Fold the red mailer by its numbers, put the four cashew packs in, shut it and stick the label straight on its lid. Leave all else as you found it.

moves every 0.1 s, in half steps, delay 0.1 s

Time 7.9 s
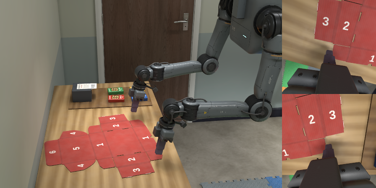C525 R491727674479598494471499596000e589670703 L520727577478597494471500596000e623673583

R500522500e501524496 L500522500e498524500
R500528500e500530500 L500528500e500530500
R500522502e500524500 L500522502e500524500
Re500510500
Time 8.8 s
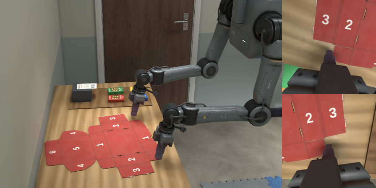C525 R491732674479598494471499596000e589675703 L520732577478597494471500596000e622679583

R500528500 L502528502
R502530500 L502530502
R500522502500500502500 L500522502
R500512502 L500512500
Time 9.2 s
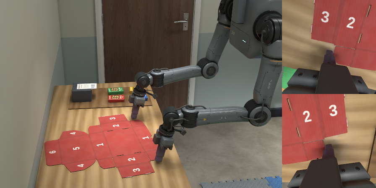C525 R491737674479598493471500596000e589675702 L520737577479597494471500596000e622678583

L500506500
hold
hold
R503504492 L496504509
R505502483 L495502517
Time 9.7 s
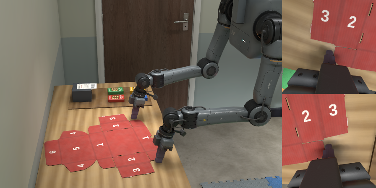C525 R491737674478597493471500596000e590675702 L520738577479597494471500596000e622679583

R506502481 L494502521
R505502487 L495502515
R504498491 L496498511
R509494494498500500500 L500494512502502500500
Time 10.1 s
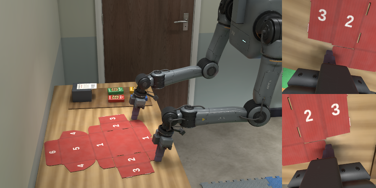C525 R491737672478597494472499596000e590675702 L520738579479597493471501596000e622678582

R540494505498504500500 L516492521502506500500
R576498520498510500500 L535496531502512500500
R597502528498512500500 L548500535504514501500
R597502528498512500500 L548502537504514501500
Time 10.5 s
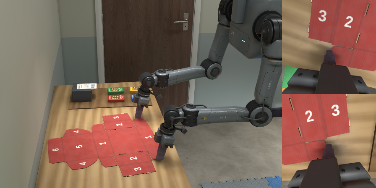C525 R502736677477597496477499597000e603678708 L525736582479597493476501597000e628679582

R589504525496512499500 L542504536502514500500
R582504521496512499500 L539506534502514500500
R555488508 L526504525
R521470494 L510504514504504501500
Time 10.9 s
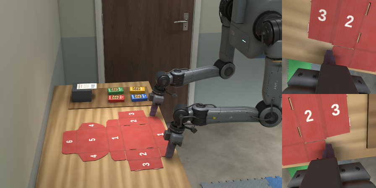C525 R520737684477597497486499599000e619679714 L534738587478597495485502599000e636679582

R502456480
R501450472
R505454462
R506462454
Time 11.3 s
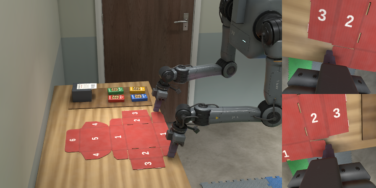C525 R521727680477597497486499599000e616679717 L534738587478598496486501599000e637679583

R509480443
R511502431
R511516431
R510528433
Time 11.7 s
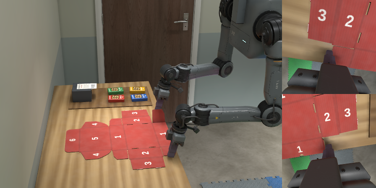C525 R523724667477597497486500599000e611679717 L534738587478598496486501599000e637679583

R508542447
R505550462
R508544479
R510532492
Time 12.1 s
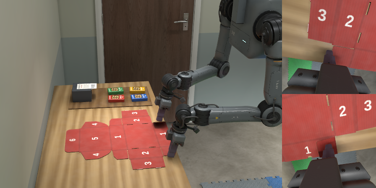C525 R524734656477597497486500599000e608679714 L534738587478598496486501599000e637679583

R506518499 L498502510
R506512501500500498500 L498500512
L498484512
L498466512
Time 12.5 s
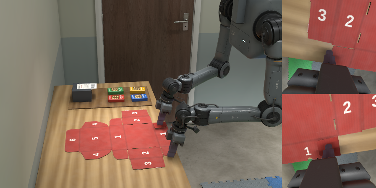C525 R525736656477597496486500599000e608679714 L534737587479598496486501599000e637679583

L498454520
L497450528
L495454538
L494462546
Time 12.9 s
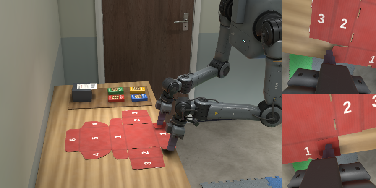C525 R525736656477597497486500599000e608679714 L534727591478598496486501599000e635679582

L493480558
L491502570
L493520572
L492530568
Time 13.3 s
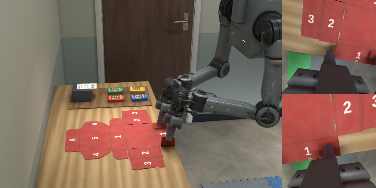C525 R525736656477597496486501599000e608679713 L532724604478598497486500599000e630679580

L494542556
L497550540
L502542525
R503506505 L506522509
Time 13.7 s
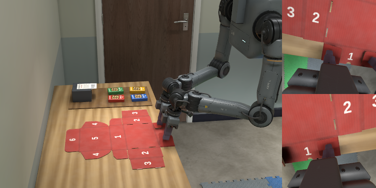C525 R525736656477597496486501599000e608679713 L530734615478598497486500599000e626679581

R498476524 L506478479
R487442550 L504444448
R470442572 L493446426
R458462582 L481466413
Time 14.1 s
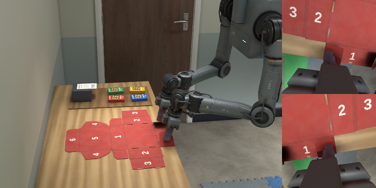C525 R523728663478597496486501599000e610679715 L531728608478597497486500599000e629679581

R439484568 L458486417
R416496549 L432496430
R398500532 L411500443
R395502519 L405502452
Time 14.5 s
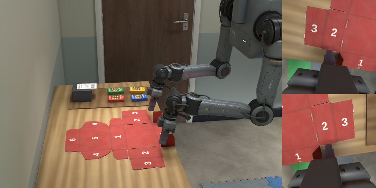C525 R508725677478597496486501599000e602678708 L520725591478598497486500599000e619678586

R398506514 L406506456
R400510514 L408510459
R399518508 L407518466
R402526500 L407528475
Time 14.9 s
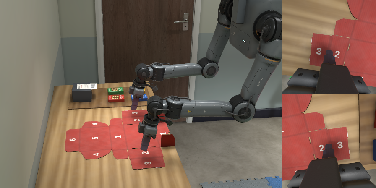C525 R485727680478598496486501599000e582672702 L499727581478598497486500599000e599672585

R410534493 L412534480
R423534490 L423534486
R456522494 L456522494
R486508499 L488508500
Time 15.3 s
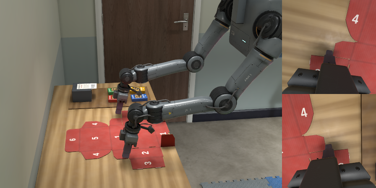C525 R466733678478598496486501599000e565662699 L481734577478598497486500599000e581662583

hold
hold
R498512500 L496512501
R498524500 L495524505
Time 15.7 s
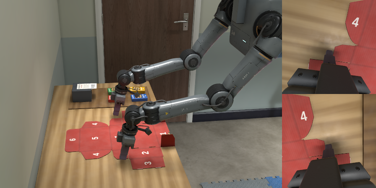C525 R466734678478597496486500599000e565662699 L481734578478598497486500599000e581661583

R501520492 L500520512
R503508486 L499508516
R503502484 L497502516500500502500
R503500486 L499502514
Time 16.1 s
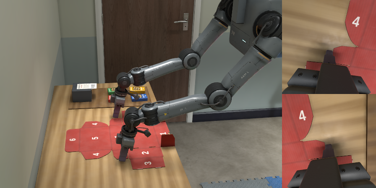C525 R466737677478597497486500599000e564661698 L480738580478597497486500599000e580661584

R502484488 L501504508
R503468486
R504456478
R505452471
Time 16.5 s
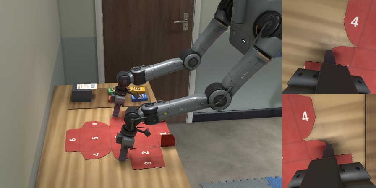C525 R466733676478597498487499599000e565662698 L480738580477597496485501599000e580661584

R507454461
R508462455
R511482443
R513502431
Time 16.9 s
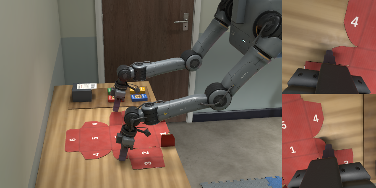C525 R467723668478597497486500599000e566662695 L480738580477597496486501599000e580661584

R511518429
R508530432
R508544445
R507550461
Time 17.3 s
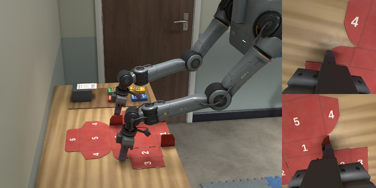C525 R469728653478597497486500599000e564658687 L480738580477597496486501599000e580661584

R510544479
R510532492
R506518499 L501504508
L500500510
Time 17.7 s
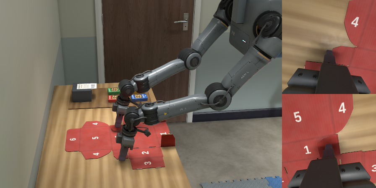C525 R470735649478597497486500599000e563656685 L480738580477597496486501599000e580661584

L500486510
L500468512
L499456518
L499452528
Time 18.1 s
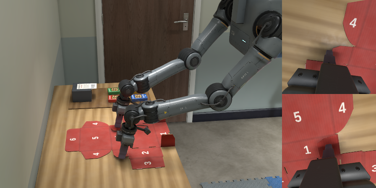C525 R470735649478597497486500599000e562656685 L480733581477597496486501599000e581662585

L497454538
L496462546
L493482558
L491502570
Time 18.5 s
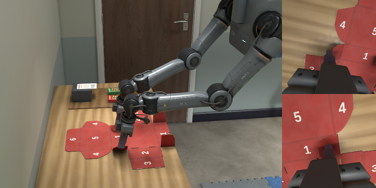C525 R470735649478597497486500599000e562656685 L478723588477597496486501599000e581662588

L492520574
L492530568
L494544556
L497550540
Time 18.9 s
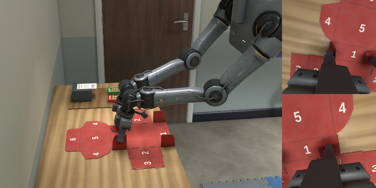C525 R470735649478597496486500599000e562656685 L476728604477597497486500599000e577658594

L502542523
R504506503 L505522505500500498500
R498474522500500502500 L506476479501500494500
R493442550501500504500 L509440449502500490500
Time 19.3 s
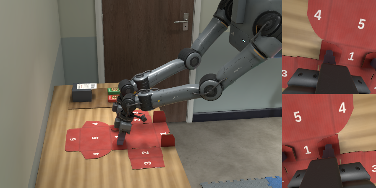C525 R471735649478597496486501599000e564658686 L476735607479598497486500599000e575656595

R490444575501500506500 L527448434502500488500
R500466586499500506500 L547474433502500488500
R544490571499500504500 L577498469502500488500
R584502542499500504500 L594516511500500488540
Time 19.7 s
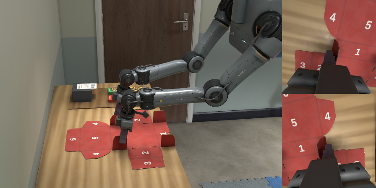C525 R470725665473596496486500599000e574667697 L484725594486599498486500599000e584664590

R604506523499500504500 L576540540500500488540
R603504517499500504500 L544554549502500490540
R597502514501500504500 L514536533501500494540
R601504513501500504500 L504512513500500498540
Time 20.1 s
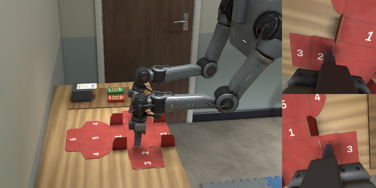C525 R492726670470595495486500599000e596677706 L498734602494600499486500599009e590668593

R606506511499500504500 L500500500500500500540
R603506513499500504500 L500500498500500500540
R601506515499500504500 L500500500500500500540
R601504513499500504500 L500500502500500500535
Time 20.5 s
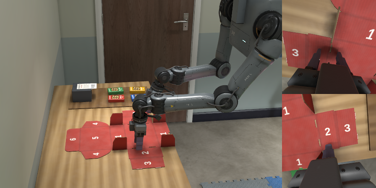C525 R515727673467594496486500599000e616679719 L498734603495600499486500599067e590668593

R602506509499500504500
R595512501499500504500
R566526472499500504500 L498500500
R530534447499500504500
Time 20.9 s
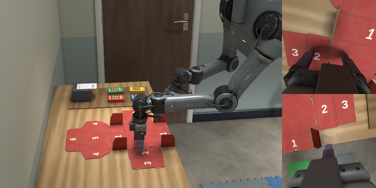C525 R537729674464593495486500599000e624675735 L498734603495600499486500599094e590668593

R508524459
hold
hold
hold
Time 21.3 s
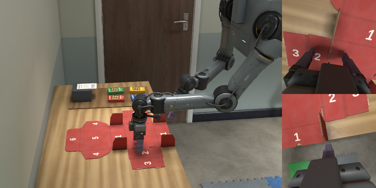C525 R539733667463593495486500599000e620676735 L498734603495600499486500599094e590668593

hold
R498500498
R498500498 L500500498
R499500496
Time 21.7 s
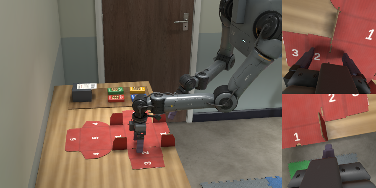C525 R539733667463593495486500599000e620676734 L498734603495600499486500599094e590668593

hold
hold
hold
R498498502 L500514502
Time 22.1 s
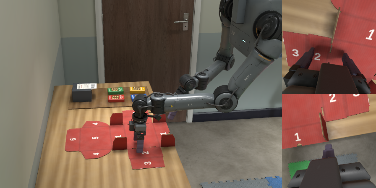C525 R539733666463593495486500599000e620676734 L498734603495600499486500599094e590668593

R494498501 L502526502500502500500
R492498499 L508530503
R490500498 L516528503
R488500500 L522536502
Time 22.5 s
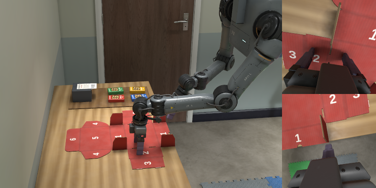C525 R537733666463593495486500599000e619676733 L498737603494600499487500599094e590668593

R489498502 L528546503
R482480499 L530548503
R468460498
R456452498
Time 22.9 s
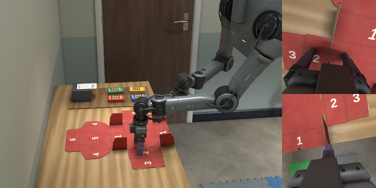C525 R533728665463593495486500599000e616677731 L498737603493600499485500599094e591668593

R448454496
R442462493
R438474493 L530548503500504498500
R438482493 L530548502499504508500
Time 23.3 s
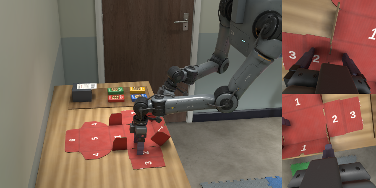C525 R520720663463593495486500599000e609678724 L498737603492600499485500599094e592669593

R438490493 L530546502497504518500
R446500494 L530546502495504526500
R452506495 L530544502495504528500
R468510498 L530544502495504528500
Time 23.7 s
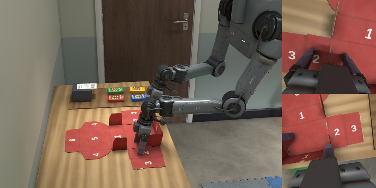C525 R506719661463593495486500599000e602678714 L498737603471596496485500599094e603674589

R482510499 L530544502495504528500
R496508501 L530546502495504526500
R498500502 L530546502496504524500
R475476502 L530546502498504512500
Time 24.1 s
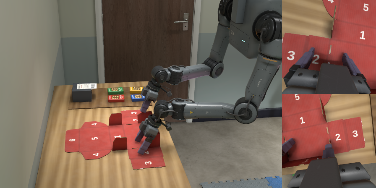C525 R503719661463593495486500599000e599678712 L498736603448585492485500599094e614677582

R447454500
R423462496
R414486492500500500500
R410498490
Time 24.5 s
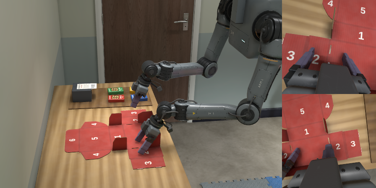C525 R485712660462592495486500599000e586674703 L498736603447585492485500599094e614677582

R408504489
R406506489
R410512490
R427538490500500502500
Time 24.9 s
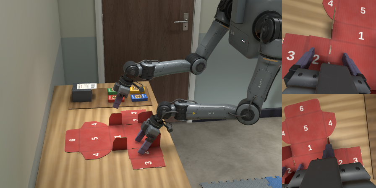C525 R462713656462592495486500599000e568663693 L498736603447585492485500599094e614677582

R447568492
R472588497
R488588498
R504560503
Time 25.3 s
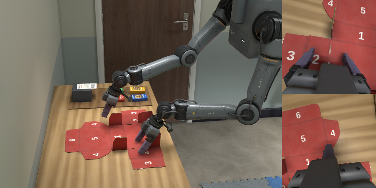C525 R452728655462592494486500599000e556650687 L498736603447585492485500599094e614677582

R509524504
hold
hold
hold
hold
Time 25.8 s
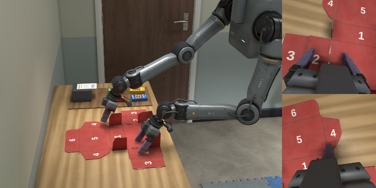C525 R452731655461592494486500599000e554649687 L498736603447585492485500599094e614677582

R524510504
R538510505502498500500
R546498506
R550484507500498500500e552554526
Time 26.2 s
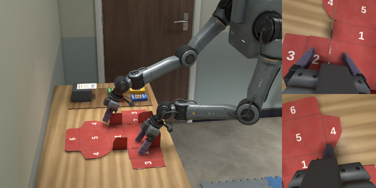C525 R456729655460592495485500599000e561656689 L499736603448585493486500599094e614677582

R553478510
R555474510500500502500
R555474508
R561478509500500500500
